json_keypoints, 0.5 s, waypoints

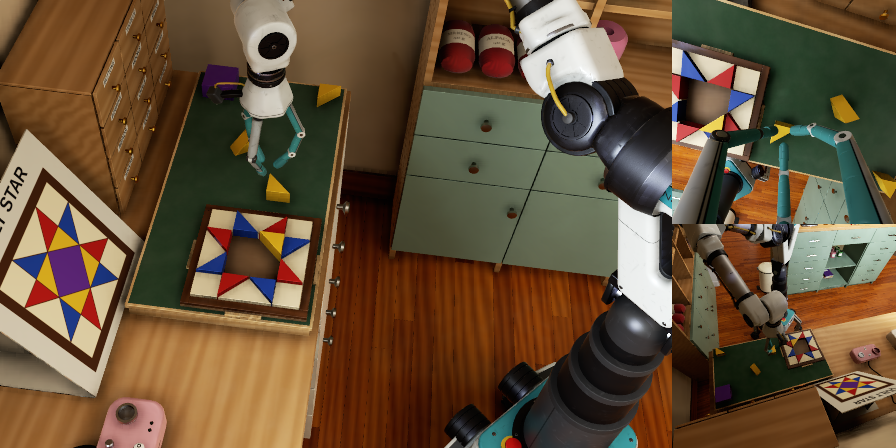R 298 -615 114, 0 0 -100, -87 -50 0, 21, tips 0 -17 200, 15 9 200, -15 9 200. Base. Camera 855 156 1165, -43 -44 -79, -77 63 6
{"arm": {"points": [297.8, -614.8, 233.6, 315.7, -604.7, 113.6, 279.9, -625.1, 113.6], "thumb": [0.0, -16.9, 199.6], "index": [14.5, 8.6, 199.8], "middle": [-14.8, 8.6, 199.6]}, "base": [0.0, 0.0, 0.000]}

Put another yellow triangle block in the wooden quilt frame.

{"arm": {"points": [270.0, -667.5, 239.5, 295.0, -658.3, 119.4, 244.7, -676.5, 119.5], "thumb": [0.0, -23.0, 199.7], "index": [20.5, 11.6, 199.8], "middle": [-19.8, 11.6, 199.6]}, "base": [0.0, 0.2, 0.000]}
